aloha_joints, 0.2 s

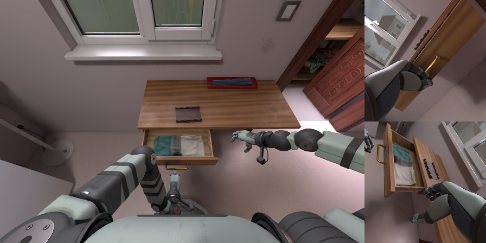R joints 125 75 27 123 24 7 -94, 409 -272 908, -1 0 -100, 77 64 0, 59, tips 12 4 105, 18 75 106, 3 75 105, -11 76 102. L joints 57 -14 10 93 -41 109 -52, 310 27 718, 47 0 -88, -88 0 -47, 0, tips 13 -37 104, 17 -46 106, 3 -42 105, -11 -42 102. Torso joints 791. Base. Head 0 55. Camera 125 -3 1514, 57 0 -82, 0 -100 0
[0.993, -0.245, 0.176, 1.627, -0.715, 1.894, -0.906, 0.00, 0.013, -0.037, 0.104, 0.017, -0.046, 0.106, 0.003, -0.042, 0.105, -0.011, -0.042, 0.102, 2.174, 1.302, 0.478, 2.141, 0.412, 0.117, -1.633, 0.73, 0.012, 0.004, 0.105, 0.018, 0.075, 0.106, 0.003, 0.075, 0.105, -0.011, 0.076, 0.102, 0.791, 0.000, 0.000, 0.000, 0.000, 0.960]

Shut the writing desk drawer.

[0.999, -0.212, 0.213, 1.598, -0.670, 1.849, -0.900, 0.00, 0.013, -0.042, 0.104, 0.017, -0.043, 0.105, 0.004, -0.040, 0.105, -0.011, -0.042, 0.103, 2.176, 1.304, 0.478, 2.143, 0.414, 0.116, -1.632, 0.74, 0.012, 0.003, 0.105, 0.018, 0.076, 0.106, 0.003, 0.075, 0.105, -0.011, 0.076, 0.102, 0.791, 0.000, 0.000, 0.000, 0.003, 0.960]
